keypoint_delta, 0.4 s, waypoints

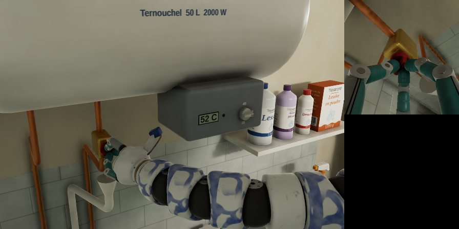R -155 334 720, -62 7 78, 26 96 12, 7, tips 0 -12 145, 12 7 145, -4 7 143. Camera 1742, 0 31 95, 100 1 0

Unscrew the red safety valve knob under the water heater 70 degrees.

R498501499502507502496495498t500505498i494496497m500495499
